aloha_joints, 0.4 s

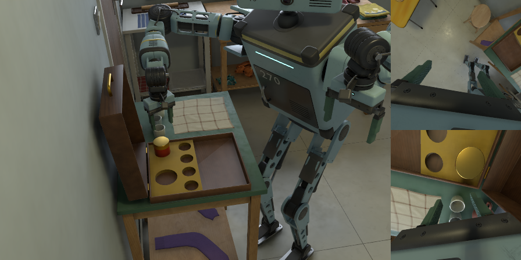R joints 128 53 -117 111 -88 72 -29, 465 -278 100, 0 0 -100, 100 -10 0, 67. L joints 27 122 19 109 128 -99 27, 353 416 404, 0 0 -100, 0 -100 0, 110. Torso joints 430. Base. Camera 1104 803 998, -47 -64 -60, -78 63 -6
[0.479, 2.121, 0.339, 1.906, 2.229, -1.719, 0.467, 1.00, 2.226, 0.926, -2.047, 1.935, -1.538, 1.255, -0.504, 0.61, 0.430, 0.000, 0.000, 0.000]

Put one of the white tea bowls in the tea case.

[0.482, 2.122, 0.340, 1.904, 2.230, -1.722, 0.466, 1.00, 2.229, 1.043, -2.114, 1.934, -1.577, 1.219, -0.686, 0.60, 0.429, 0.000, 0.000, 0.000]
